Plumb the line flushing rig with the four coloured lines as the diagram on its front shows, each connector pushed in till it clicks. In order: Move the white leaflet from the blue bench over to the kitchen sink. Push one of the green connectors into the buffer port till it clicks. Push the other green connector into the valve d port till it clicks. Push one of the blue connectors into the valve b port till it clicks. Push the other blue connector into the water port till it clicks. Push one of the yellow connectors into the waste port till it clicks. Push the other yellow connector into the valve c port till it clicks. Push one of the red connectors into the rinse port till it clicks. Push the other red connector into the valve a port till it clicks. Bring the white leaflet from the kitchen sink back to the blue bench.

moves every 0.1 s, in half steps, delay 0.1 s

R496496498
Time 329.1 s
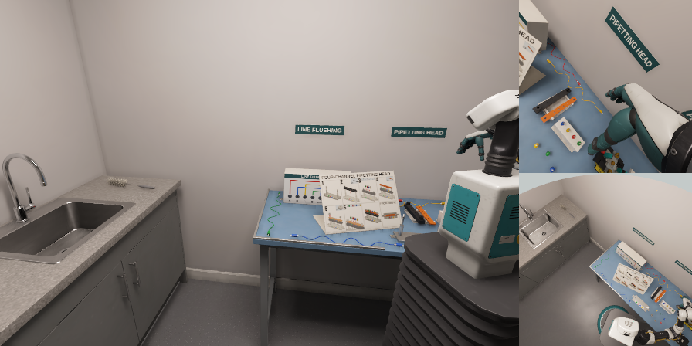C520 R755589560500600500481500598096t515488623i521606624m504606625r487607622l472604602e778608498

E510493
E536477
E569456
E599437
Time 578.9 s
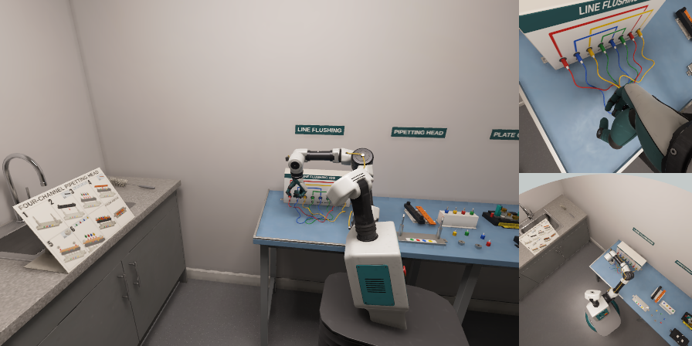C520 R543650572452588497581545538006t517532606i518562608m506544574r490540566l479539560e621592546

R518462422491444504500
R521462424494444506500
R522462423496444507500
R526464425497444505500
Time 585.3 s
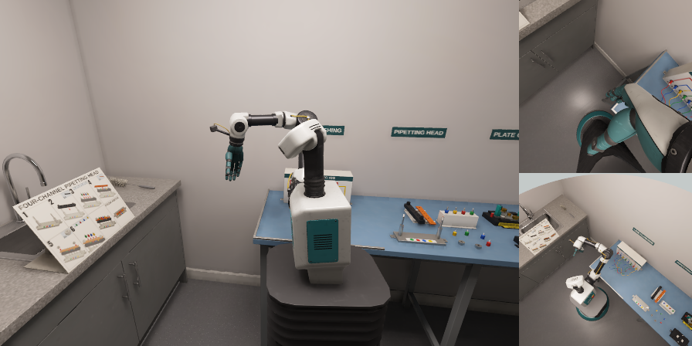C520 R462600521489583445487553584096t515487623i521606624m504606626r488607621l473601604e552549549

B541503531
B536502527
B531502523
B526501519
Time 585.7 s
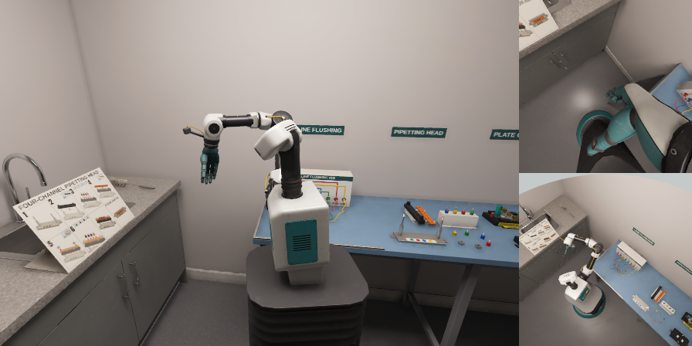C520 R439600512494583445479553582096t515487623i521606624m504606626r488607621l473601604e524550549

B519501515
B513500510
hold
B504499503
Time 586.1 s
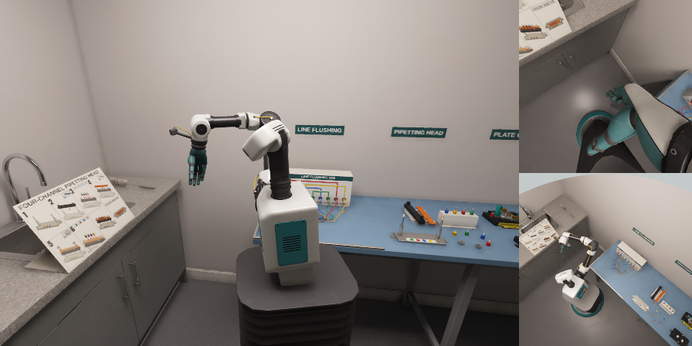C520 R429600508496583444476553581096t515487623i521606624m504606626r488607621l473601604e511550547

B507497506
B515493512
B522490518
B529487523
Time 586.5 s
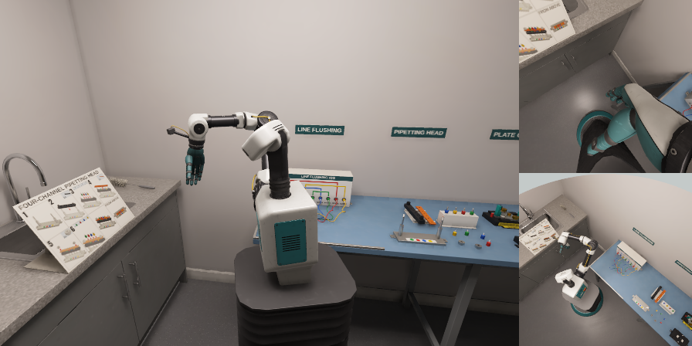C520 R423599507497583444473553580096t515487623i521606624m504606626r488607621l473601604e501550549

B535485528
B541483532
B545482535
B548480538
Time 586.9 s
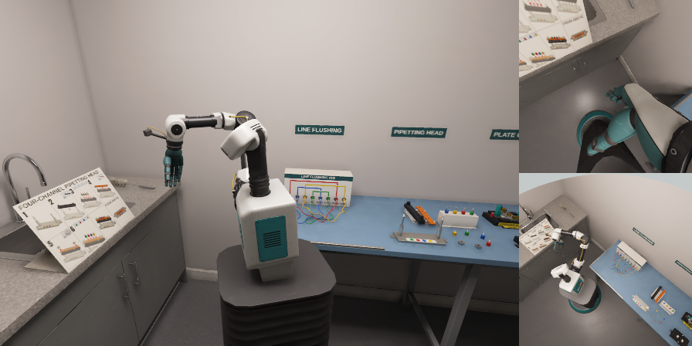C520 R400599502502583444466553578096t515487623i521606624m504606626r488607621l473601604e475550551

B551479541
B553478543
B553479542
B553478542
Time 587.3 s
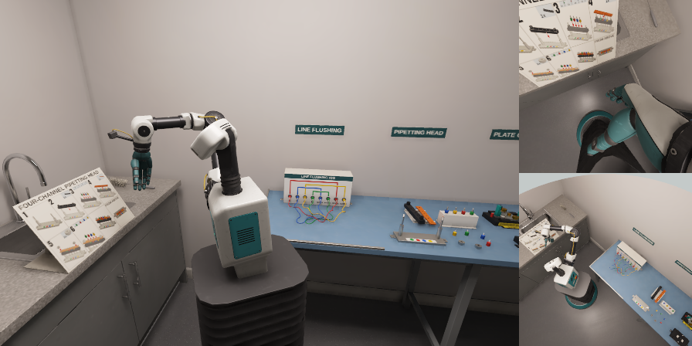C520 R374600494508583445458553574096t515487623i521606624m504606626r488607621l473601604e448550551

B551479541
B550480540
B547481538
B542482534
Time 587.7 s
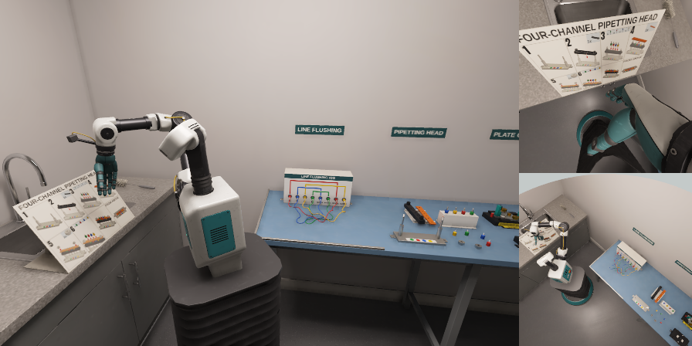C520 R346600482515583446450553568096t515487623i521606624m504606626r488607621l473601604e413549547

B538484531
B532487525
B526489520
B520491516
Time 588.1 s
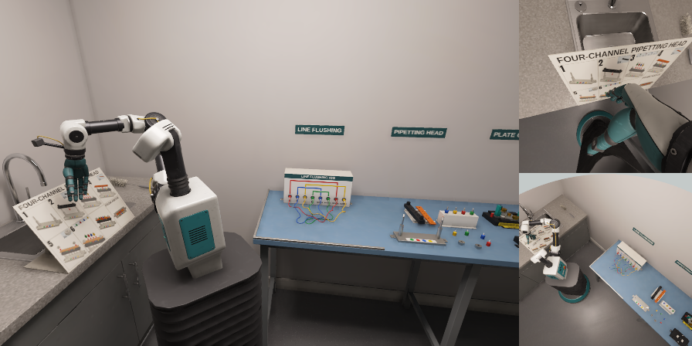C520 R326600470520583448444553563096t515487623i521606624m504606626r488607621l473601604e383549540

B512494510
hold
hold
hold
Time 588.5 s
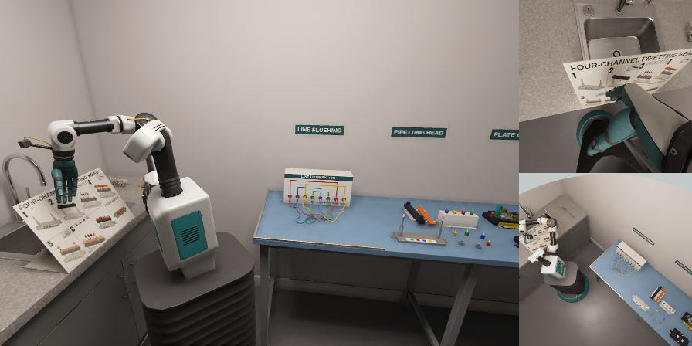C520 R322600468521583448443553562096t515487623i521606624m504606626r488607621l473601604e378550539

hold
hold
hold
hold
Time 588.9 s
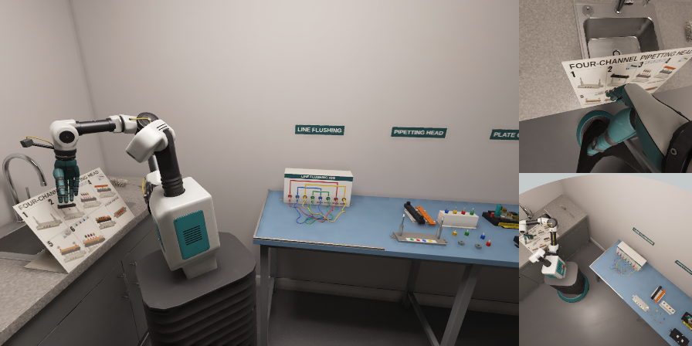C520 R323599468521583448443553562096t515487623i521606624m504606626r488607621l473601604e378550539

hold
hold
R500496500500498500500t500505501i500496501m500496499r500495500l500495503
R494496503502496500500t500512501i500488501m500488499r500488500l500489505
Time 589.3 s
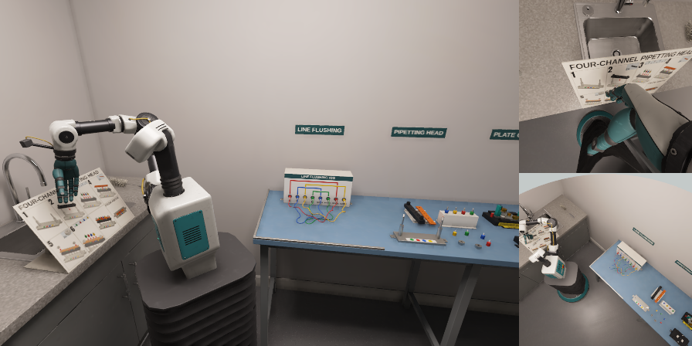C520 R323599468521583448443553562096t515487623i521606624m504606626r488607621l473601604e378550539

R481492510504488500500t499514501i500486501m500489500r500488500
R464488519506480499500t499514500i500488500m500487500r500488500l500490503
R444484533508468499500t500513500i500488500m500487500r500488500l500489501
R429482547510458499500t500513500i500488500m500488500r500488500l500496500
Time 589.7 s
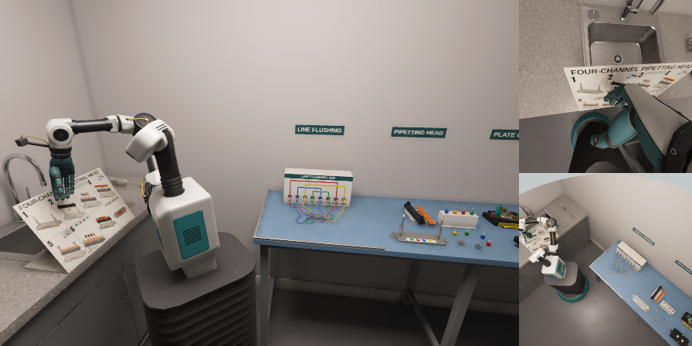C520 R318598472527584453436552557072t515504624i521590625m504591625r488592622l473588609e376550539

R417482565512450499500t500506500i500495500m500494500r500490500l500497500
R417482575512448499500t500505500i500495500m500495500r500495500l500499500
R421484580512450499500t500504500m500499500r500497500
R432488581512454499500t501519497i500489499m500495499
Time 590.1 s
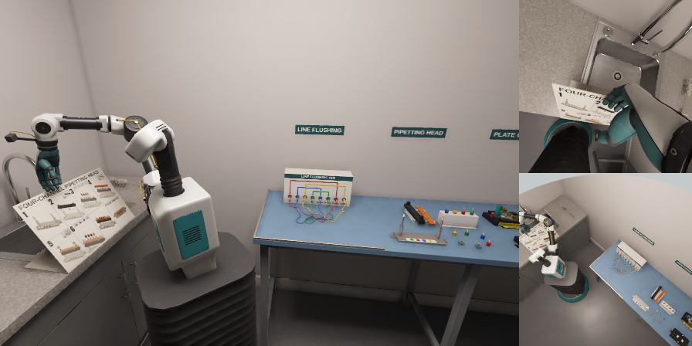C520 R301595487542586472421550536053t515513624i521581625m504581625r488581622l472582610e367552536

R445490575510458499500t500507500i500496500m500498500
R462492563508466499500t500497500i500501500
R476494547506476499500
R488494530504484501500
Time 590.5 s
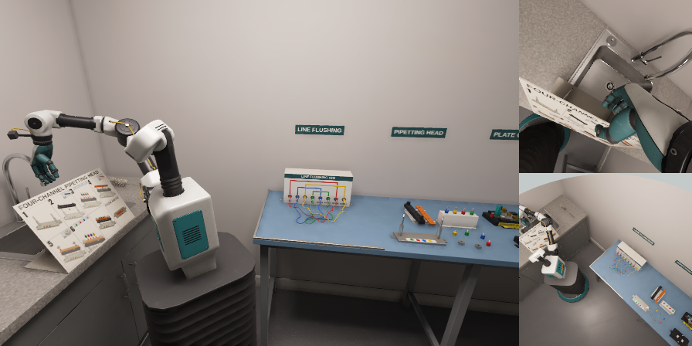C520 R290594503548587489415550516043t515520624i521577625m504579625r488580622l472582609e360555533

R498496512
R502496504
R504496500
R504496500500498500500
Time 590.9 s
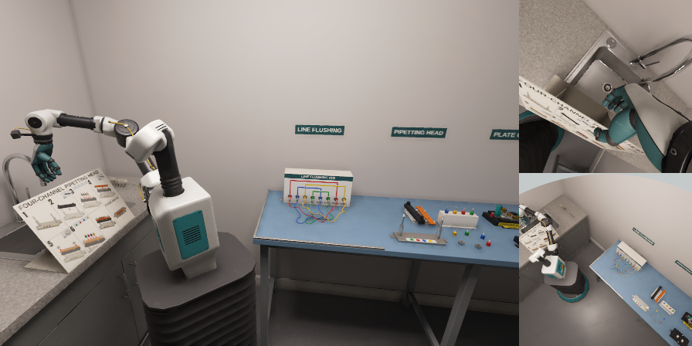C520 R289594506548587493414549512048t515516624i521578625m504579625r488580622l472582609e359556533

hold
hold
R506502497t500505500i500495500m500495500r500495500l500496500
R512510499
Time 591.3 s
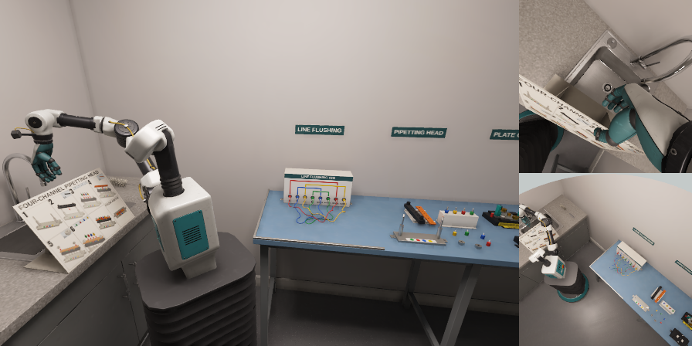C520 R289594506549587493414549511048t515516624i521578625m504579625r488579622l472582609e359556533

R518522500i500495500m500495500r500495500l500496500
R524532499t500503500i500496500m500495500r500495500l500496500
R528540499500502500500t500503500l500496500
R528542499m500499500l500496500
